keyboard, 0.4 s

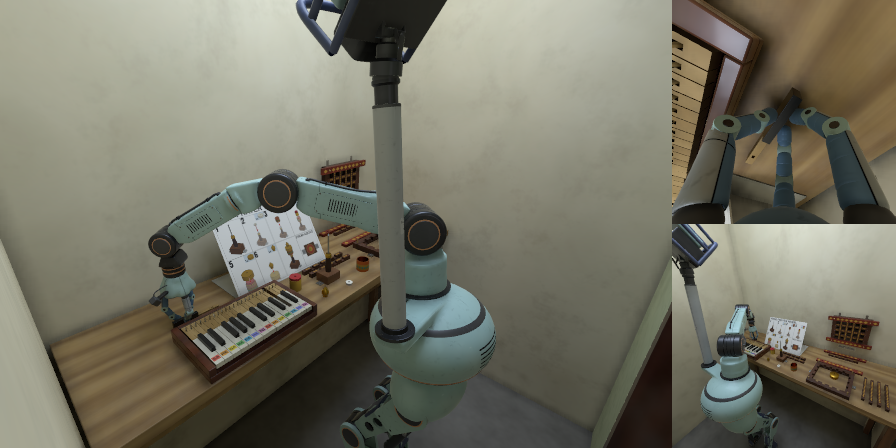R -453 624 803, 1 100 1, -75 1 67, 15, tips 0 -17 147, 13 8 147, -12 8 147. Base. Camera 649, 0 37 93, 100 -1 0

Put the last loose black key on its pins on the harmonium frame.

> r3 x11 thumb 0 4 -2 index -6 -4 -3 middle 5 -3 -4
